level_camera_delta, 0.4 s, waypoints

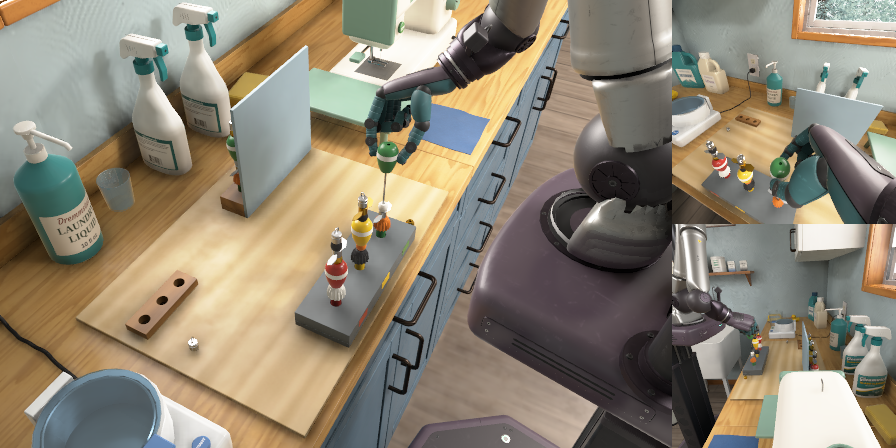R 79 519 685, -24 83 -50, -92 -3 39, 16, tips 15 25 124, 15 67 126, 6 45 66, -10 41 59, -22 41 53. Base. Camera 1608, 0 70 72, 100 0 0

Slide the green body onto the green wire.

R500545499500500500485t501508498i501492498m500500500r500500500l500500500 B500500500
